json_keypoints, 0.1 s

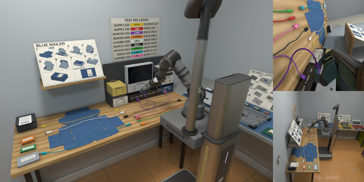R 523 85 137, 56 -15 -82, 26 97 -1, 5, tips 15 26 90, 15 51 92, 5 38 52. Base. Camera -619 847 753, 79 -47 -40, -52 -86 -1
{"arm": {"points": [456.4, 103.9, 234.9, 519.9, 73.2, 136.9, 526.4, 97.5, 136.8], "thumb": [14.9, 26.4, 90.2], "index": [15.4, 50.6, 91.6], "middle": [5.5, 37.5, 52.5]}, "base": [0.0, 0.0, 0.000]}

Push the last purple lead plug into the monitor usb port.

{"arm": {"points": [505.4, 104.4, 230.9, 572.6, 87.6, 132.4, 574.5, 107.5, 132.4], "thumb": [15.9, 40.4, 83.2], "index": [17.4, 37.6, 83.6], "middle": [5.5, 37.5, 52.6]}, "base": [0.0, 0.2, 0.000]}
